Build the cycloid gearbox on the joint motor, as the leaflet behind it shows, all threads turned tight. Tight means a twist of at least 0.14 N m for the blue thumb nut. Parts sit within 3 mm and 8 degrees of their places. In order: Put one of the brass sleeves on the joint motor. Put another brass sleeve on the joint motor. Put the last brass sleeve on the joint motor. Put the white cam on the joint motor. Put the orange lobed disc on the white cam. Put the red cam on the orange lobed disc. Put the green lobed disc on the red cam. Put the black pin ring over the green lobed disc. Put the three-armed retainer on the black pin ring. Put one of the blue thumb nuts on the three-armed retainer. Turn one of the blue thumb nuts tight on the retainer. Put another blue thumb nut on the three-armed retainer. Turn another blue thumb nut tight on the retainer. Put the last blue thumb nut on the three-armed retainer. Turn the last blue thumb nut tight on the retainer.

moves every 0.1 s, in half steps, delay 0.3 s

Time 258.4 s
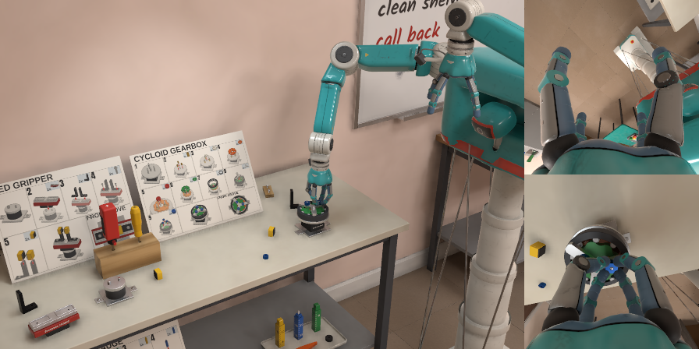C527 R541760714500600500581501442012t500488622i512500623m500513622r487500623e563647751 L611632609500600501447499585126t500573623i573500623m500427623r427500623e666606569

R502496500500606500500
R502496500500582500500
R502494500500540500500
hold
hold
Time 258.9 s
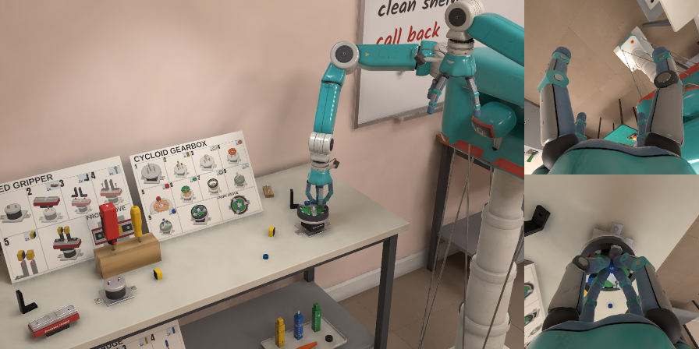C527 R541760714499600500498500400012t500488622i512500623m500513622r487500623e562646750 L611632609500600501447499585126t500573623i573500623m500427623r427500623e666605569

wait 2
Rt500505498i491500496m500493497r509500496
Rt500499500i499500500m500499500r501500500
Rt500499500i501500500m500501500r499500500
Rt500498500i503500500m500503500r498500500
Rt500497499i503500499m500504499r497500499
Rt500495500i507500500m500506500r494500500
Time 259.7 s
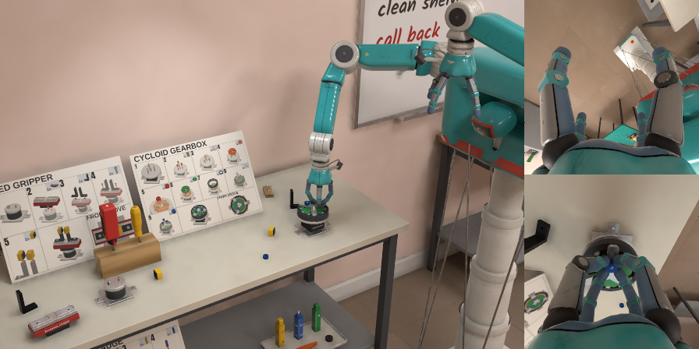C527 R541759714500600500489500401015t500486623i513500624m500514623r486500623e562645749 L611632609500600501447499585126t500573623i573500623m500427623r427500623e666605569

Rt500495500i506500500r495500500
hold
hold
Rr499500500
R502496502
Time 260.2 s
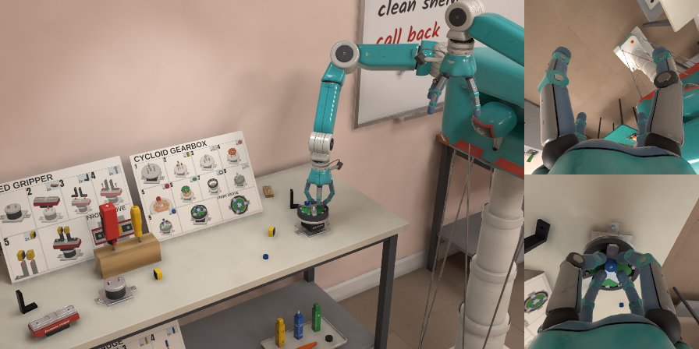C527 R541759714500600500489500401026t500480623i520500623m500520623r480500623e562645749 L611632609500600501447499585126t500573623i573500623m500427623r427500623e666605569

hold
R500494502500498500500
R500492502500492500500
R502492500500466500500
R502496500500428500500
R502498502500402500500e501502504
R500498502500392500500
R502498500500390500500
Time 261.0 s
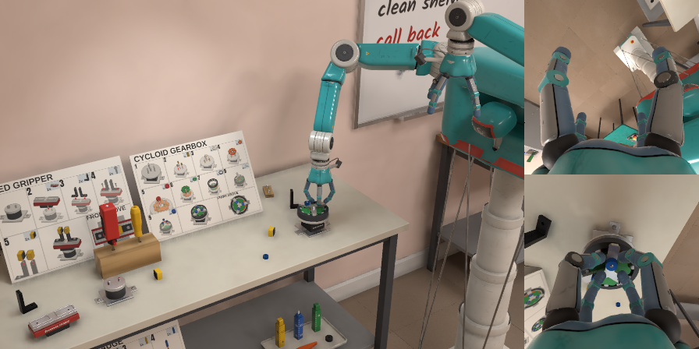C527 R541758714500600500500500400028t500479623i521500623m500521623r479500623e562645750 L611632609500600501447499585126t500573623i573500623m500427623r427500623e666605569

R502498502500390500500
R502496502500390500500
R502496500500390500500e500502502
R502498502500390500500
R500498500500392500500
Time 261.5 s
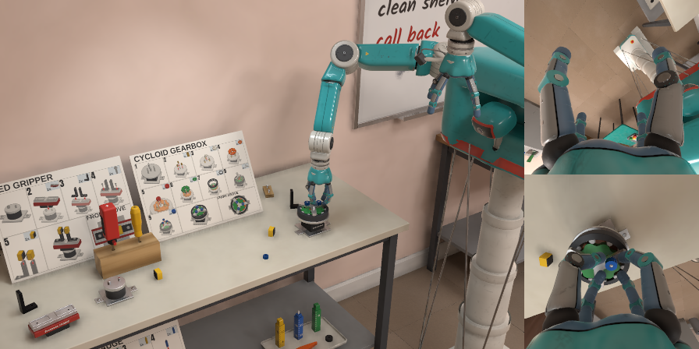C527 R541758714500600500576500435028t500479623i521500623m500521623r479500623e563646752 L611632609500600501447499585126t500573623i573500623m500427623r427500623e666605569

R500498502500390500500
R500496502498390500500e500498502
R502496502498392500500
R502496500500392500500
R502498502500392500500
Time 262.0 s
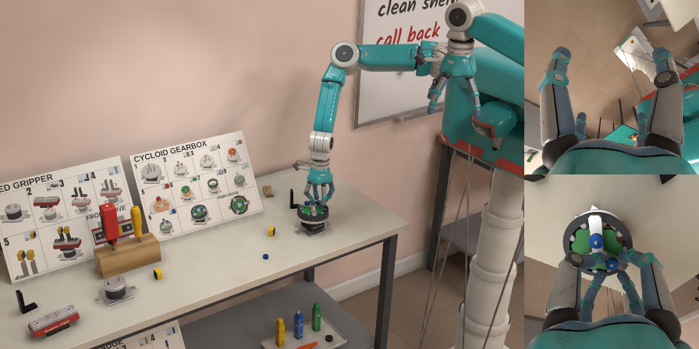C527 R541758714500600500595500530028t500479623i521500623m500521623r479500623e563647753 L611632609500600501447499585126t500573623i573500623m500427623r427500623e666605569

R500498500500390500500
R500498502500390500500
R502498502500392500500e500502500
R502496500498392500500
R502496498498390500500
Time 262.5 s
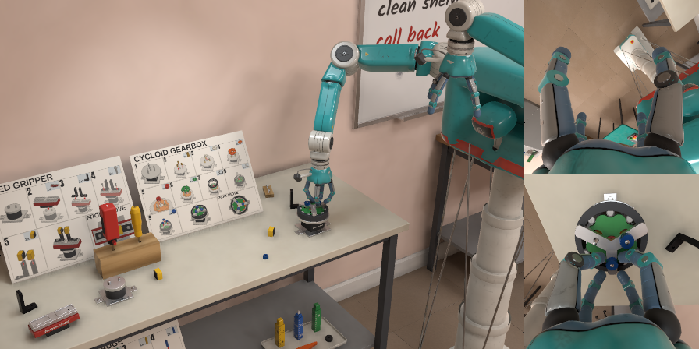C527 R541758714500600500516500599028t500479623i521500623m500521623r479500623e563648754 L611632609500600501447499585126t500573623i573500623m500427623r427500623e666605569

R500498502500390502500e500500500
R500498502500392502500
R502496500500390500500
R502496502500392500500
R502498502500392500500
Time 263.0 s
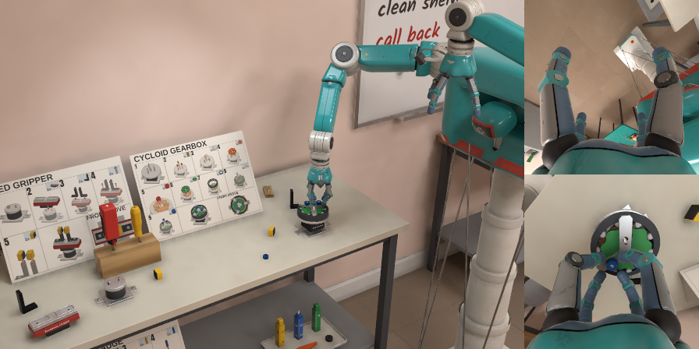C527 R541758714500600500425500566028t500479623i521500623m500521623r479500623e563648755 L611632609500600501447499585126t500573623i573500623m500427623r427500623e666605569

R502498502500392500500e500498498
R500498502500392500500
R500496500500390500500
R500500500500406500500
R502504502500434500500
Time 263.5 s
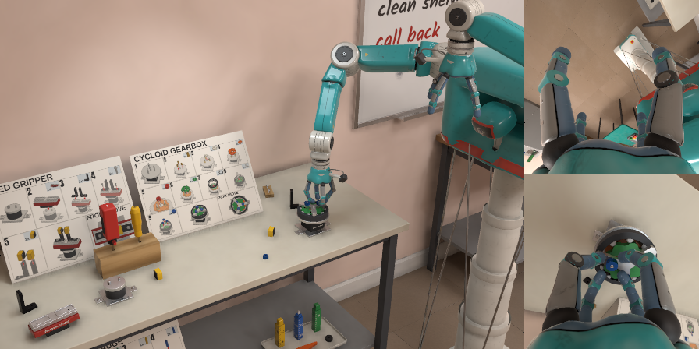C527 R542758714500600500404500472028t500479623i521500623m500521623r479500623e564648755 L611632609500600501447499585126t500573623i573500623m500427623r427500623e666606569

R502506502500464500500
R502502500500486500500
hold
hold
hold
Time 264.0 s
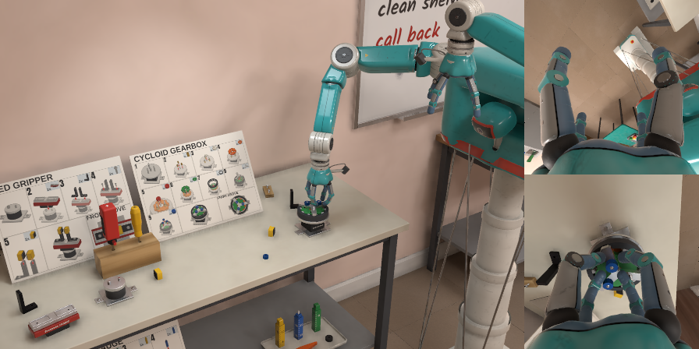C527 R542759714500600500446500416028t500479623i521500623m500521623r479500623e564650755 L611632609500600501447499585126t500573623i573500623m500427623r427500623e666606569

Rt500504500i495500500m500496500r505500500
hold
Rt500504500i495500500m500496500r505500500
Rt500504500i495500500m500495500r505500500
Rt500504500i496500500r504500500
Rt500502499i495500498m500496498r505500498
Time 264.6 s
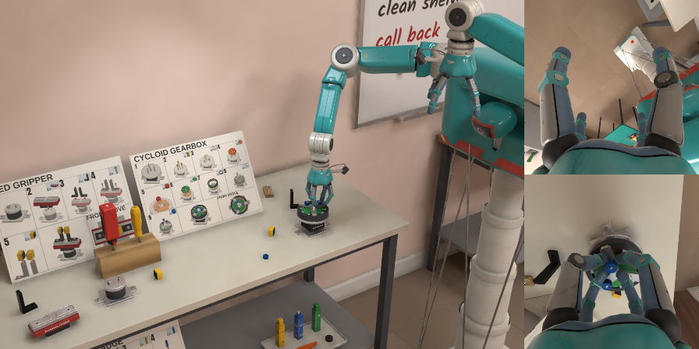C527 R542760714500600500447500415022t500483623i518500623m500518623r483500623e564650755 L611632609500600501447499585126t500573623i573500623m500427623r427500623e666606569

Rt500508495i486500492m500487493r515500492
Rt500511493i483500489m500483490r519500489
R502496502500524502500r518500489
R502496502500568502500t500512493i481500488m500482489r521500487e499492496
R500494502500600500500t500513492i480500487m500480487r522500485
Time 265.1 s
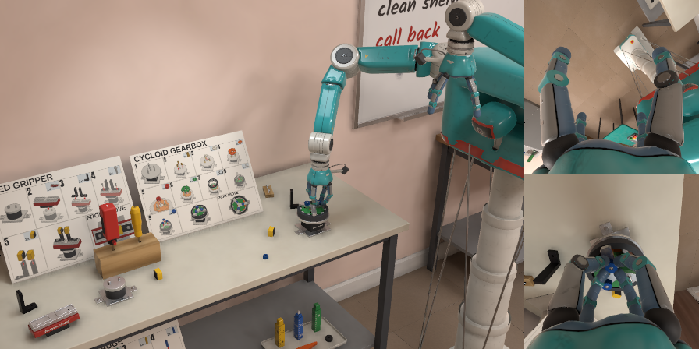C527 R542760714500600500447500415013t500487622i513500622m500513622r486500623e564650755 L611632609500600501447499585126t500573623i573500623m500427623r427500623e666606569

R500494502500612498500t500515491i477500485m500478485r524500483
R502494502500612500500t500514492i479500486m500479487r523500485
R502494502500614500500i478500486e500492498
R502494502500614500500t500515491i476500484m500477485r525500483
R502494502500612500500t500517489i473500481m500474482r527500480
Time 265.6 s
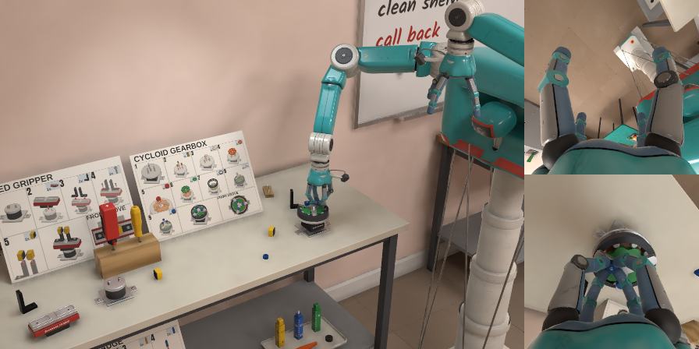C527 R541760714500600500404500473012t500488621i512500622m500513621r487500622e563650755 L611632609500600501447499585126t500573623i573500623m500427623r427500623e666605569

R502494502500612500500t500519487i471500478m500472479r530500477
R502494502500614500500t500520486i470500476m500471477r531500475
R502494502500614500500i470500477m500471478r531500476e499492496
R502494502500612502500
R502494502500612502500
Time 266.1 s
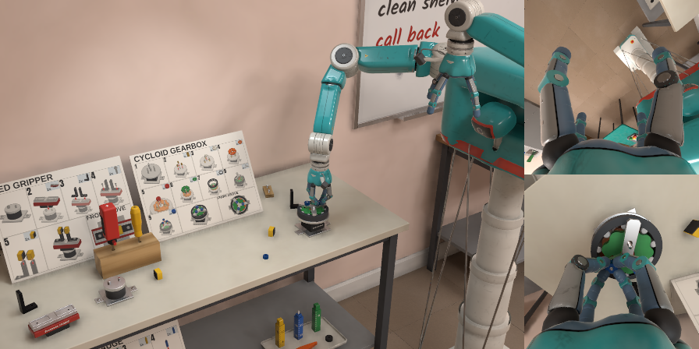C527 R541760714500600500428500569011t500488621i512500622m500512621r487500622e563649754 L611632609500600501447499585126t500573623i573500623m500427623r427500623e666605569

R502494502500612500500t500518488i472500480m500474481r528500479
R502494502500614500500t500515491i477500485m500478486r524500484
R502494502500614500500t500514492i478500486m500480487r523500485e499492496
R502494502500612500500t500515491i476500484m500478485r524500483
R502494500500612500500t500518488i474500481m500475482r527500480
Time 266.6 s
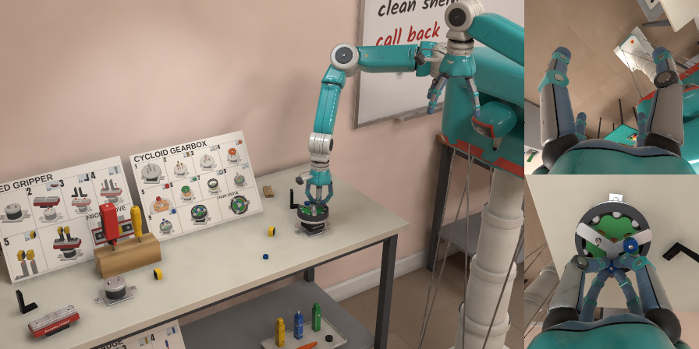C527 R541760714500600500523500597011t500488621i512500622m500512621r487500622e563649753 L611632609500600501447499585126t500573623i573500623m500427623r427500623e666605569

R502494500500614500500t500516490i475500483m500477484r526500482
R502494500500614500500t500515491i477500485m500479486r524500484
R502494500500612500500t500514492i479500487m500480488r522500486e499492494
R502494500500612500500
R502494500500612500500
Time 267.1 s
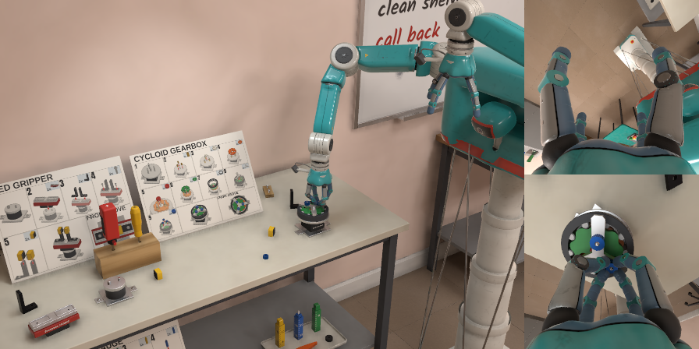C527 R541760714500600500596500528011t500488621i512500622m500512621r487500622e563648753 L611632609500600501447499585126t500573623i573500623m500427623r427500623e666605569

R502494500500612500500
R502494500500612500500t500513492m500480488
R502494500500614500500m500481488e498492492
R502494500500614500500t500514492i478499486m500479487r523500485
R502494500500612500500t500514491m500480487
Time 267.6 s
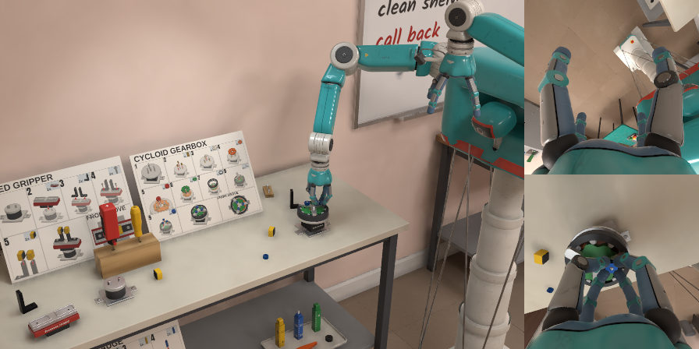C527 R541760714500600500573500432012t500487622i512500622m500513622r487500622e563647751 L611632609500600501447499585126t500573623i573500623m500427623r427500623e666605569

R502494502500588500500t500513492i480499487m500481488r521499486
R502494502500544500500
Ri480499487
Ri480499487
Ri480499487r521499486
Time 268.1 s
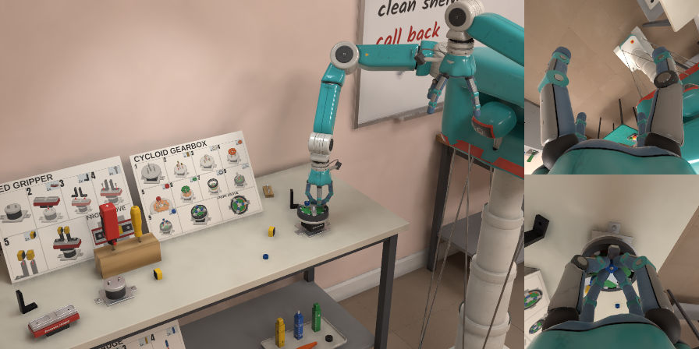C527 R541760714500600500491500400012t500488621i512500622m500513622r487500622e562646750 L611632609500600501447499585126t500573623i573500623m500427623r427500623e666605569

Ri480499487r521499486
hold
R502492502
hold
R502492502
Rt500515490i477499484m500478485r524499483
Rt500514491i478499486m500479487r523499485
Rt500512493i482499489m500483490r519499488
Rt500504498i493500497m500494497r507500497
R502490502t500499500i501500500m500501500r499500500
Rt500498500i502500500m500502500r498500500
Rt500497500i503500500m500503500r497500500
Rt500496500i504500500m500503500r496500500
Rt500495501i506500500m500505500r495500500
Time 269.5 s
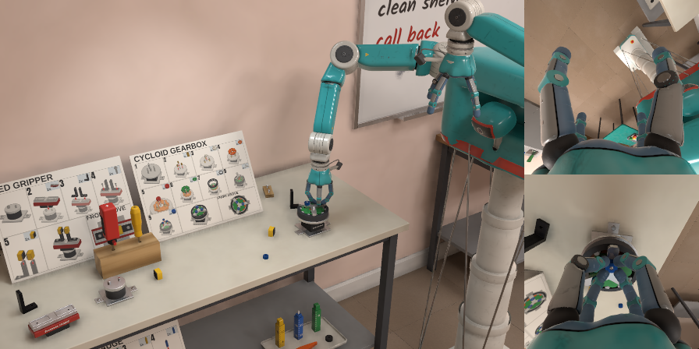C527 R541760714500600500490500400013t500487622i513500622m500514622r486500623e562645750 L611632609500600501447499585126t500573623i573500623m500427623r427500623e666605569

Rt500496501
Rt500497501i504500501m500504501r497500500
Rt500498501
hold
R502496500t500499500
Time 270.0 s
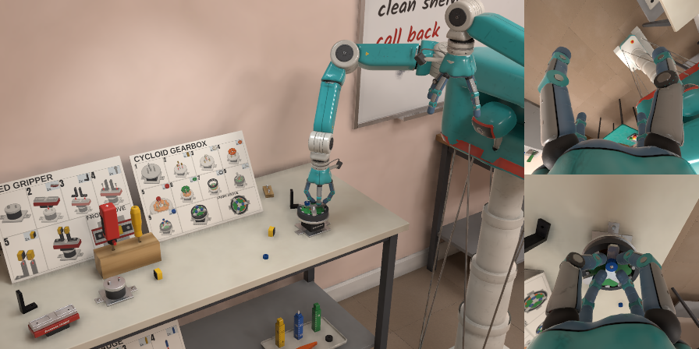C527 R541759714500600500490500400025t500481622i519500622m500519622r481500623e562645750 L611632609500600501447499585126t500573623i573500623m500427623r427500623e666605569

R502494500r499500500
R502492500500494500500
R500492502500482500500
R500494502500448500500
R502496502500414500500e501500504
R502498502500396500500
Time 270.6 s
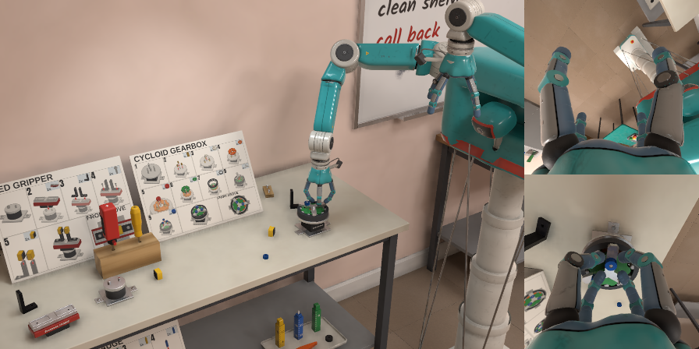C527 R542758714500600500494500400029t500479623i521500623m500521623r478500623e562645750 L611632609500600501447499585126t500573623i573500623m500427623r427500623e666605569

R502498500500392502500
R502498500500390502500
R502496502500390500500
R500496502500392500500e501502504
R500498502500392500500
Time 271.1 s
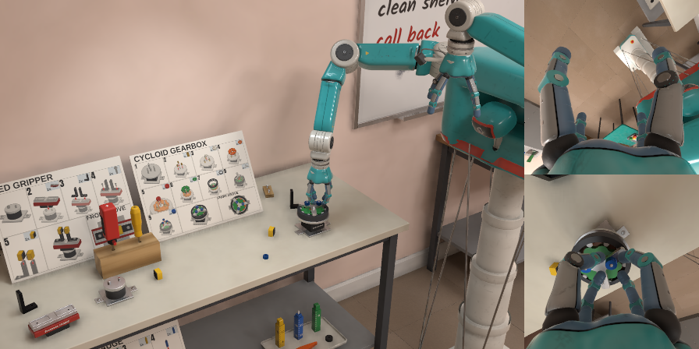C527 R542758714499600500570501428029t500479623i521500623m500521623r478500623e563645751 L611632609500600501447499585126t500573623i573500623m500427623r427500623e666605569

R500498500500390500500
R502498502500392500500
R502496502500392500500e500500502
R502496502500392500500
R500496500500390500500
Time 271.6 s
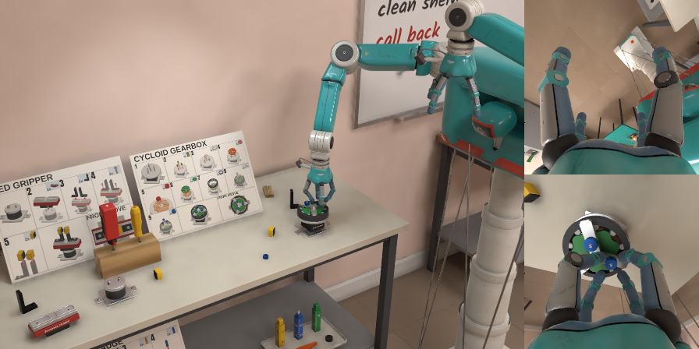C527 R541758714500600500598500521029t500479623i521500623m500521623r478500623e563646753 L611632609500600501447499585126t500573623i573500623m500427623r427500623e666605569

R500498502500390500500
R500498500500390500500
R502498500500392500500e500500498
R502498500500392500500
R502496500498390500500
